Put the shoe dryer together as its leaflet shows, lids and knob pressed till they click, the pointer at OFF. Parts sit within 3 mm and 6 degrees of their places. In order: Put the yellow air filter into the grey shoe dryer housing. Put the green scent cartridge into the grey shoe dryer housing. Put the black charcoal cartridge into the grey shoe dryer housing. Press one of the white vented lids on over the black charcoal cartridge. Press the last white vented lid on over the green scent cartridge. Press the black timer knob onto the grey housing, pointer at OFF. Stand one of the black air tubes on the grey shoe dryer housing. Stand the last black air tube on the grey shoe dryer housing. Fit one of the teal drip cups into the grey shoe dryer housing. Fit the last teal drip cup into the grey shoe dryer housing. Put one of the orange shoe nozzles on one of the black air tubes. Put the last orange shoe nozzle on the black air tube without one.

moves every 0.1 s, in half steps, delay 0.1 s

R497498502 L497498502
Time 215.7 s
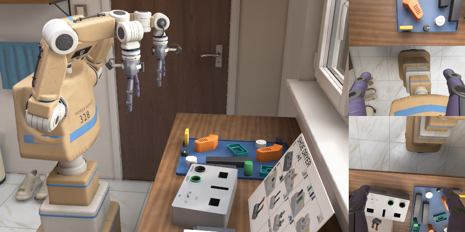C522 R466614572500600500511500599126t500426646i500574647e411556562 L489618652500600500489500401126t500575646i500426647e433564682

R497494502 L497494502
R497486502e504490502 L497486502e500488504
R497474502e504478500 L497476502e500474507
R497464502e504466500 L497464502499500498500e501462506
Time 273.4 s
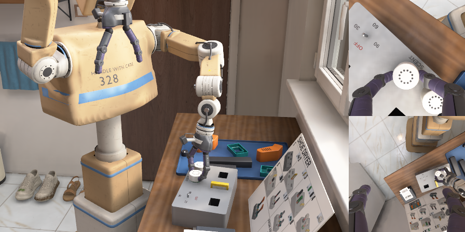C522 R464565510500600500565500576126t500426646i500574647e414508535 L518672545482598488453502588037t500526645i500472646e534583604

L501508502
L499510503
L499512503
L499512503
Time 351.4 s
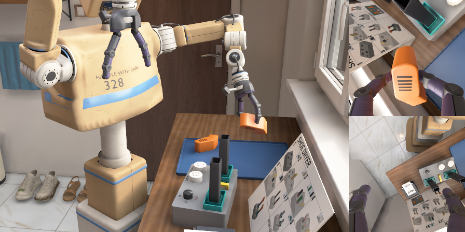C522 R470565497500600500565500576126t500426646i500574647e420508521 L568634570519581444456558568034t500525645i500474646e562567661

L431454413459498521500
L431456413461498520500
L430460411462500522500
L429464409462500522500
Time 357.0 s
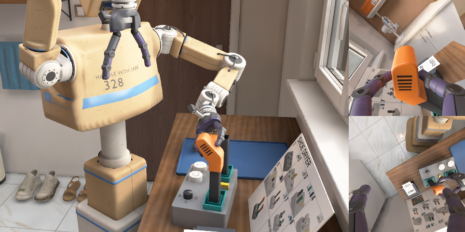C522 R470565497500600500565500576126t500426646i500574647e420508521 L526632513495527404427565522042t500529646i500470647e558601629

Li500499500
L495492507
L490484519
L490472536502500499500t500503500i500497500
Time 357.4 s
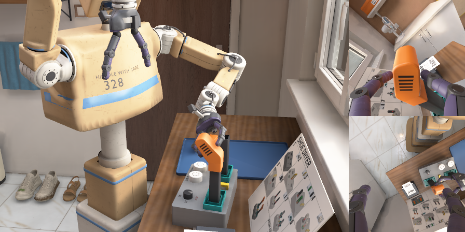C522 R470565497500600500565500576126t500426646i500574647e420508521 L526631513495527404427565522048t500533646i500468647e558601629

L494458554506500499500
L510452570511502498500
L539460579519506496500e526418573
L563474586525508495500e519410586
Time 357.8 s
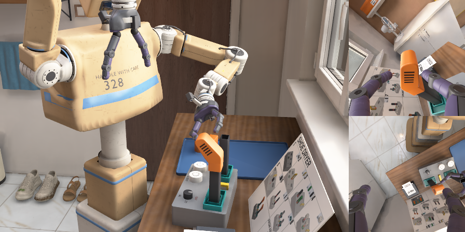C522 R470565497500600500565500576126t500426646i500574647e420508521 L525624524495530405427564525053t500535646i500466647e561594638

L577490589527508494500e507418588
L575506590529506495500e498438584
L567514593531508494500
L557522599532508495500
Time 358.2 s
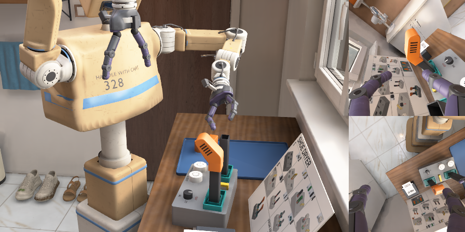C522 R470565497500600500565500576126t500426646i500574647e420508521 L540622542492546412431562539054t500536646i500465647e563579656

L545530601532508495500
L534534603534510494500
L524536606534510494500
L513540606534510494500
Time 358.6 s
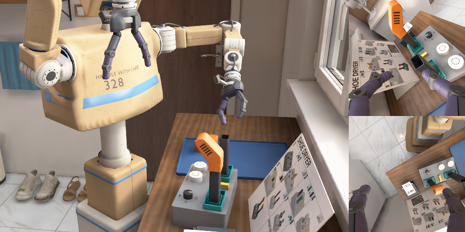C522 R470565498500600500565500576126t500426646i500574647e420508521 L550629564489565425437554556054t500536646i500465647e559574671

L503544609535510496500
L495544607535512496500
L489544605535512496500
L482546605535512496500
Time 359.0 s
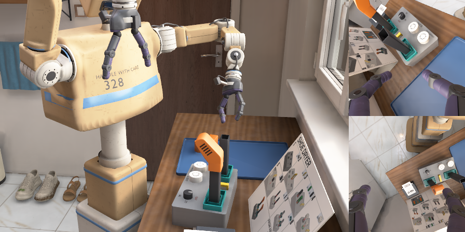C522 R470565497500600500565500576126t500426646i500574647e420508521 L552638586487581442443541571054t500536646i500465647e555573681

L477548604533510497500
L471552602533510497500
L466554598533512497500
L464558594531512498500
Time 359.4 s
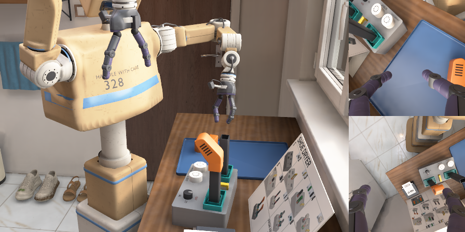C522 R470565497500600500565500576126t500426646i500574647e420508521 L548649609485592463449525582054t500536646i500465647e551575687

L461562592530510499500
L462564582527508498500
L460570571524508498500
L469564550518508499500e513510483
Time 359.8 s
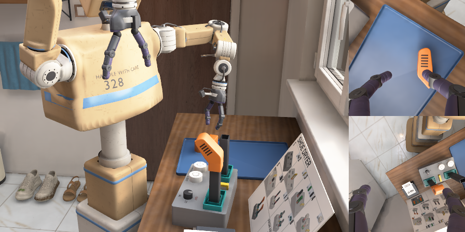C522 R470565497500600500565500576126t500426646i500574647e420508521 L540663628484597483456508589054t500536646i500465647e549578690

L479552528512504500500
L489534513
L492516507502500499500
hold
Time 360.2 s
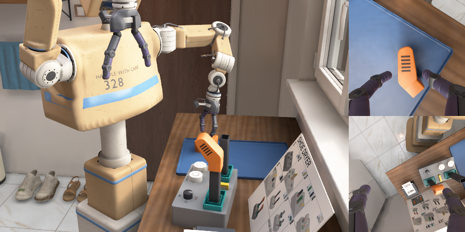C522 R470565497500600500565500576126t500426646i500574647e420508521 L536675636484598493459500591054t500536646i500465647e551580687

L497496499
hold
hold
hold
L496496498
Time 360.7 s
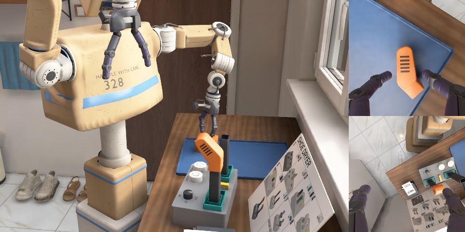C522 R470565497500600500565500576126t500426646i500574647e420508521 L536675636484598493459500591054t500536646i500465647e551580687

hold
L496496498
hold
hold
L499512498
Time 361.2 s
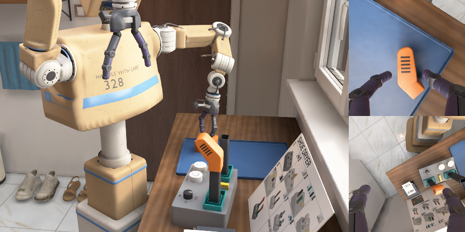C522 R470565497500600500565500576126t500426646i500574647e420508521 L535675635484598493459500591054t500536646i500465647e551580687

L498528497500498500500
L495538496500496500500
L494542497500496500500
L495538499
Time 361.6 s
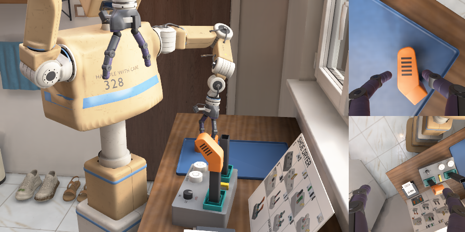C522 R470565497500600500565500576126t500426646i500574647e420508521 L535680635484598493458500591054t500536646i500465647e553582684

L496528500499498498500t500495500i500506500
L496514498t500489500i500512500
L496506500t500489500i500512500
L497500499t500489500i500512500
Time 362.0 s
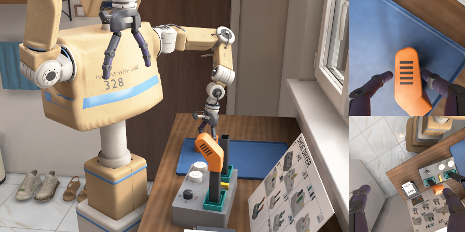C522 R470565497500600500565500576126t500426646i500574647e420508521 L535687635484598493457500590045t500531646i500469647e554585682

Lt500497499i500507498
Lt500486495i500523491
Lt500476490i500537482
Lt500471487i500540479
Lt500471488i500541480
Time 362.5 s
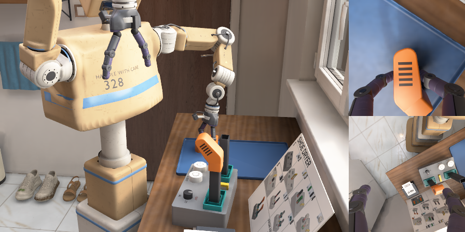C522 R470565497500600500565500576126t500426646i500574647e420508521 L535688634484598492456500590034t500526645i500475646e554585682

hold
L497496502
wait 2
L497498499
hold
L497486499
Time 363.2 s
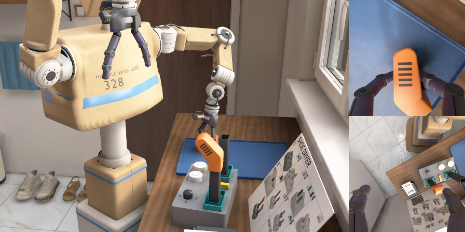C522 R470565497500600500565500576126t500426646i500574647e420508521 L535688635484598492456500590034t500526645i500475646e554585682

L497464499
L507442489495500503500
L527424471485500506500
L545418451475498512500
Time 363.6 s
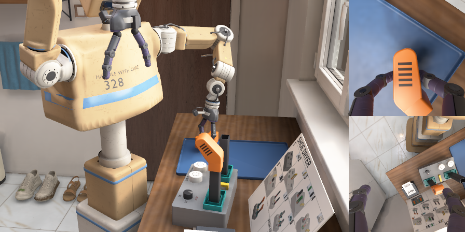C522 R470565497500600500565500576126t500426646i500574647e420508521 L536681634484598491456501590034t500526645i500475646e552582685

L557420435467498515500
L564426424462498518500
L566430418457500518500
L561432414454498517500
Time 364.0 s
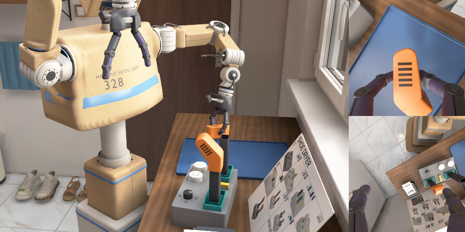C522 R470565498500600500565500576126t500426646i500574647e420508521 L547665621475592470454516587034t500526645i500475646e549578689

L556434412454498517500
L550434411453498518500e520496470
L546432407451496519500
L537432407450496517500
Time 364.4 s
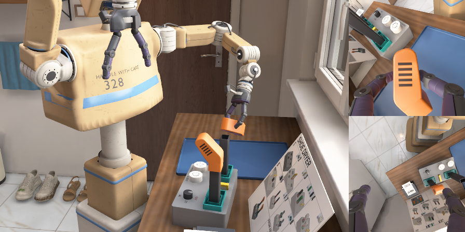C522 R470565497500600500565500576126t500426646i500574647e420508521 L559651602464573442450537578034t500526645i500475646e553578685

L527432403450496517500
L514432404452494516500
L499430402453494518500
L476432403453494518500
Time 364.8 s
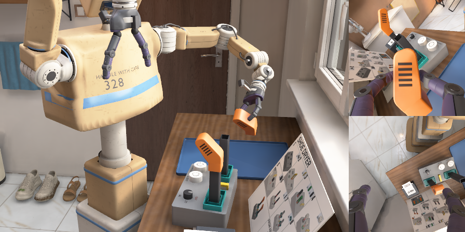C522 R470565497500600500565500576126t500426646i500574647e420508521 L566637581458544421442555561034t500526645i500475646e556581678

L454434409453494518500
L430442418454492517500
L408456433458492515500e496550481
L403474452464494514500
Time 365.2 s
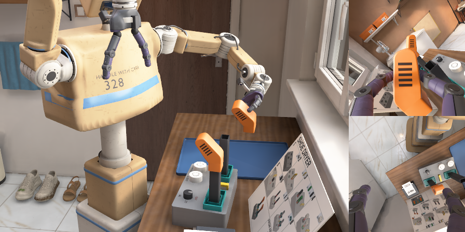C522 R470565497500600500565500576126t500426646i500574647e420508521 L558623562457511410434564540034t500526645i500475646e558590672

L409494470470494513500
L431512484479496508500
L460520495489498504500
L478518499
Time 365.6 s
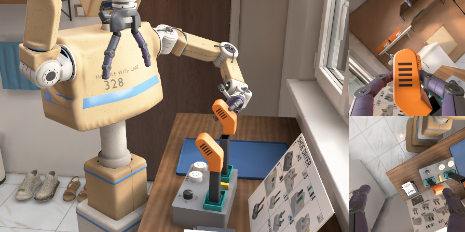C522 R470565497500600500565500576126t500426646i500574647e420508521 L541621554461489409428565523034t500526645i500475646e556600669

hold
hold
hold
L495498499
L492502498501498497500
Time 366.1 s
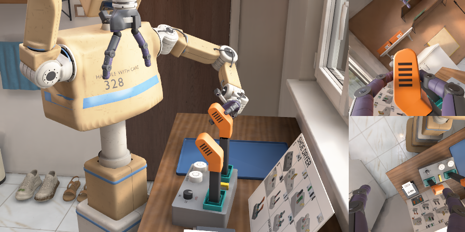C522 R470565497500600500565500576126t500426646i500574647e420508521 L539623554461487409427565522034t500526645i500475646e555602668

L490506499
L493506500
L496506500
L497508499
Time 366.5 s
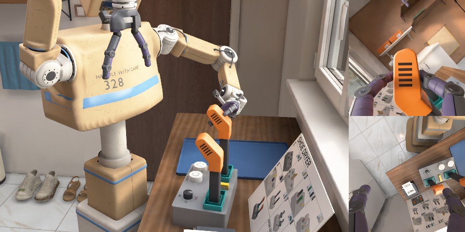C522 R470565497500600500565500576126t500426646i500574647e420508521 L538625554461488409428565522034t500526645i500475646e555603668

L497508499499500498500
L497508499
L497508499
L497508499
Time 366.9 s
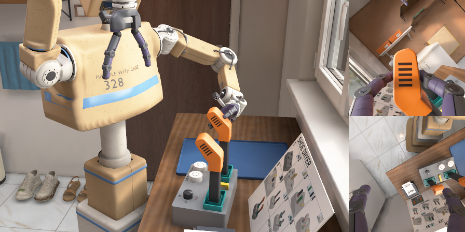C522 R470565497500600500565500576126t500426646i500574647e420508521 L538627554461488409428566521034t500526645i500475646e555604667

L496508500
L497508499
L497508499
L497508499
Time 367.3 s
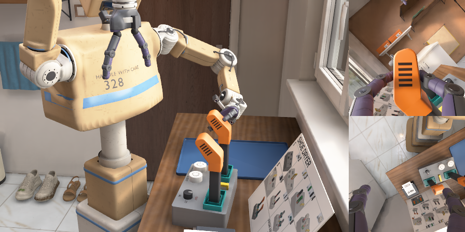C522 R470565497500600500565500576126t500426646i500574647e420508521 L538629554461487409428566521034t500526645i500475646e554606666

L496508500
L497508502
L498506501
L497502499
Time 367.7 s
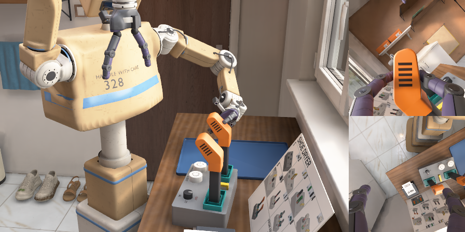C522 R470565497500600500565500576126t500426646i500574647e420508521 L538632554461487409428566521034t500526645i500475646e554607666

L497496499
hold
hold
hold
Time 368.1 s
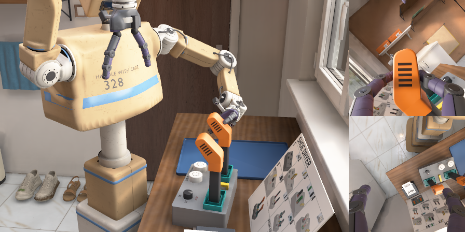C522 R470565497500600500565500576126t500426646i500574647e420508521 L538632554461487409428566521034t500525645i500475646e554607666

L496498500
hold
Lt500475490i500538483
Lt500488496i500518494
Lt500501500i500500501
Lt500503500i500498500
Lt500504500i500496500
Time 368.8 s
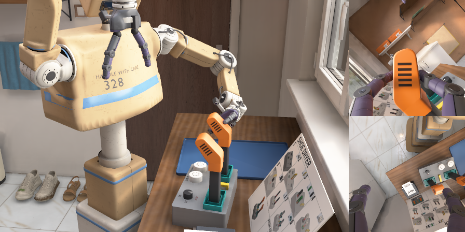C522 R470565497500600500565500576126t500426646i500574647e420508521 L538632554461487409428566521037t500527645i500473647e554607666

Lt500505500i500495499
Lt500505501i500495500
Lt500503501i500497500
hold
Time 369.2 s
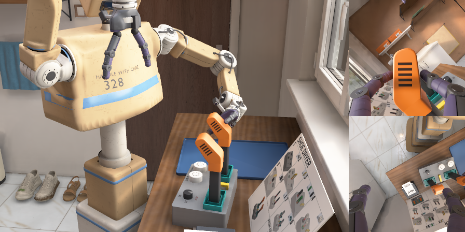C522 R470565497500600500565500576126t500426646i500574647e420508521 L538632554461488409428566521047t500532646i500468646e554607666

L497494511
L497490527
L503490554
L509494576
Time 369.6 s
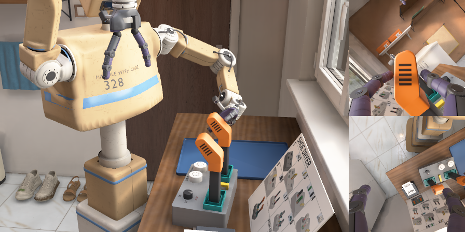C522 R470565497500600500565500576126t500426646i500574647e420508521 L538631557461488409428566522048t500533646i500468646e554606668

L515500590
L519506593
L518508580
L512508558
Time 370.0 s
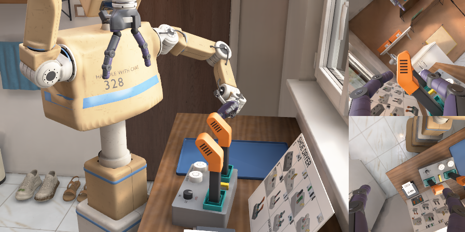C522 R470565498500600500565500576126t500426646i500574647e420508521 L542632576462488408428566521048t500533646i500468646e550600681

L505504532
L501500513
hold
hold
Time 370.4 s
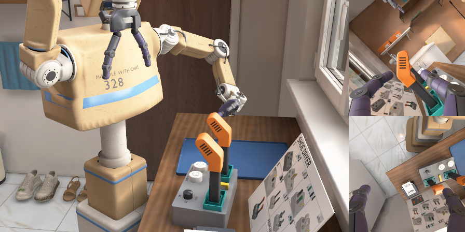C522 R470565497500600500565500576126t500426646i500574647e420508521 L544633582461488409428566522048t500533646i500468646e549598684

hold
hold
hold
hold
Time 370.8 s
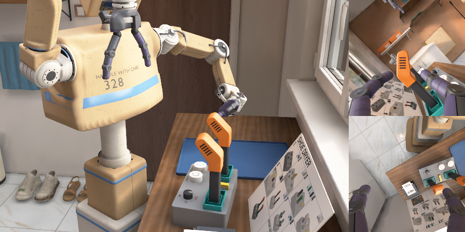C522 R470565497500600500565500576126t500426646i500574647e420508521 L544633582461488409428566521048t500533646i500468646e549598684

hold
hold
hold
hold
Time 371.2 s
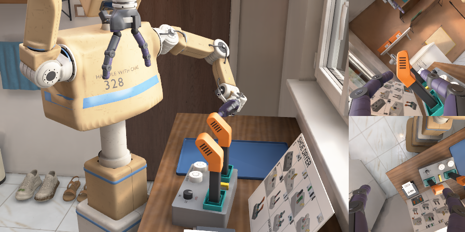C522 R470565497500600500565500576126t500426646i500574647e420508521 L544633582461488409428566521048t500533646i500468646e549598684

done
